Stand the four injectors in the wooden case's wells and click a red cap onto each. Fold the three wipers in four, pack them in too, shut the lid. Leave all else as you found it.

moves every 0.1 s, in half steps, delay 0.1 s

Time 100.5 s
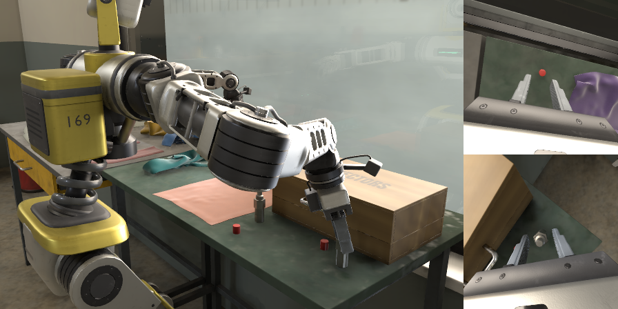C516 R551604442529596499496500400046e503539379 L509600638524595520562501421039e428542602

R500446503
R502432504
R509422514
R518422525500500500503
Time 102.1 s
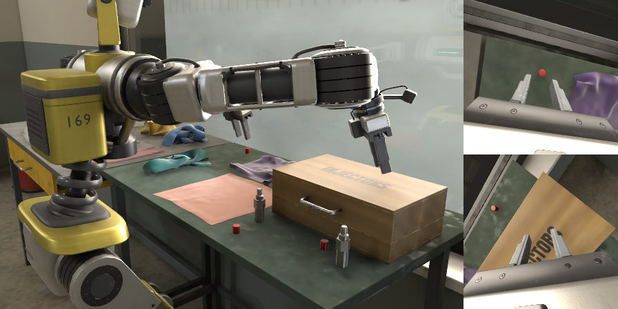C516 R585580488530595498494500400040e542522422 L509600638524595520562501421039e428542602

R557500574
R558500576501500499497
R558500576503502497500
R557502574
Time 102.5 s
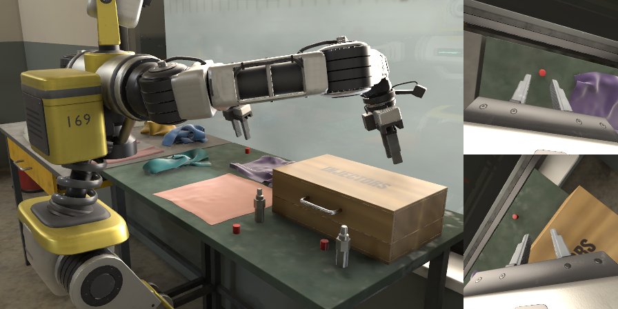C516 R596580502531595498494500400037e545522443 L509600638524595520562501421039e428542602

R552510567500500497500
R547522558
R538544541500500497500
R528562526500500497503
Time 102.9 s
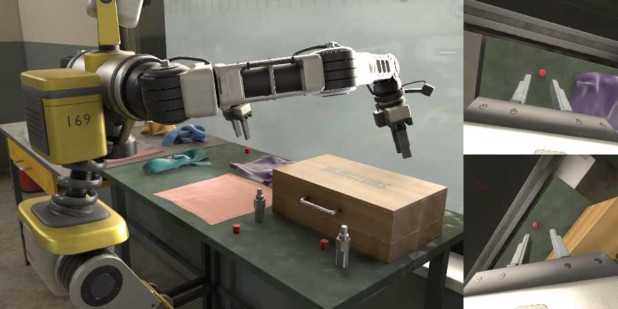C516 R607583517532595498493500400037e544527464 L509600638524595520562501421039e428542602

R519568512
R514564505500500497496
R510550501
R507534501
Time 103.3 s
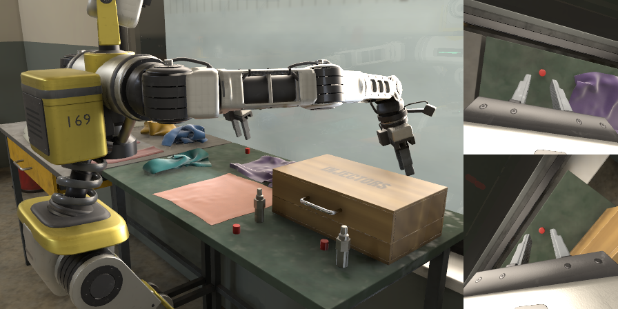C516 R610597519533594497493500400036e542536471 L509600638524595520562501421039e428542602

R504518498500500500500
hold
hold
hold
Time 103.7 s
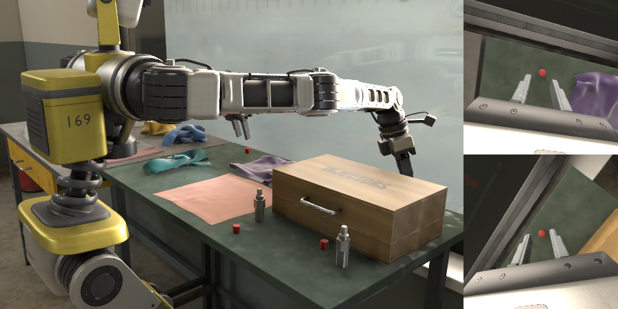C516 R611601519533594498493500400036e541537472 L509600638524595520562501421039e428542602

hold
R500504500
R500508500500500500503
R500512500
R500512500
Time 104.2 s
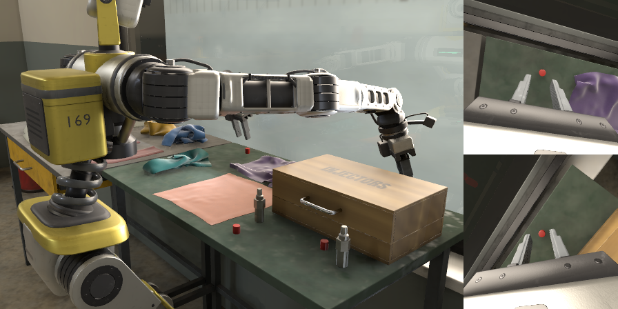C516 R611602519533594497493500400039e541538472 L509600638524595520562501421039e428542602

R500512500500500500496
R500512500
R500512500
R500510500
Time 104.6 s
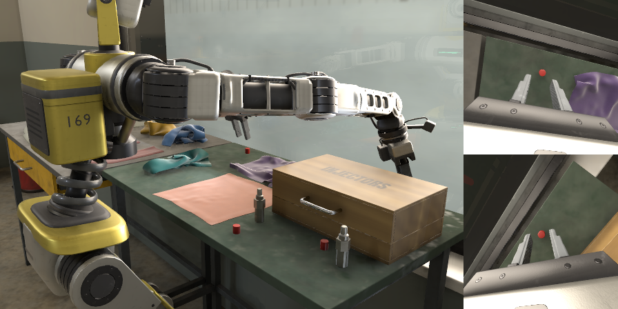C516 R611605519533594497493500400035e540539473 L509600638524595520562501421039e428542602

R500510500
R500512500
R500512500500500500503
R500512500
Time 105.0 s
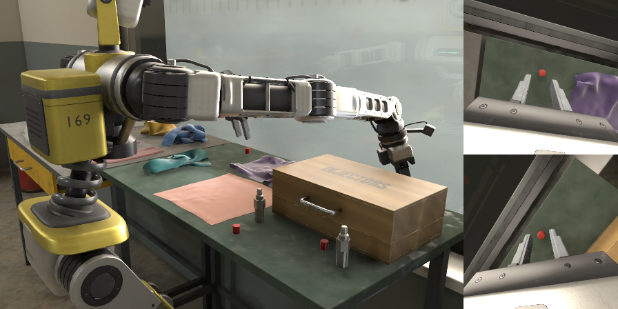C516 R611607519533594497493500400038e540541474 L509600638524595520562501421039e428542602

R500512500500500500496
R500512500
R501510501
R500510500
